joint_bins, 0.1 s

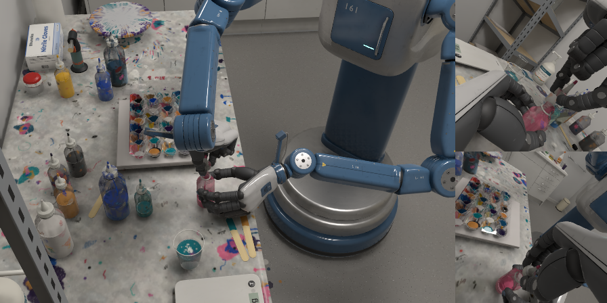R joints 97 5 -114 44 123 -115 -163, 800 -99 171, 0 1 -100, -94 -34 0, 17, tips 21 47 177, 32 84 178, 10 85 178, -14 61 79, -31 59 72. L joints 31 24 -56 101 -21 -33 141, 797 -94 80, 42 -88 -22, -91 -42 -4, 43, tips 24 -33 177, 30 -98 179, 6 -97 178, -18 -96 173, -39 -91 155. Torso joints 303. Camera 1487 471 1180, -55 -40 -73, -61 79 3

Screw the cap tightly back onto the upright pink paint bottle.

126 127 128 126 127 128 127 3 128 128 128 128 128 128 128 128 128 128 128 128 128 128 128 128 128 128 128 128 128 128 53 128 128 128 128 128 128 128 128 128 128 128 128 128 128 128 128
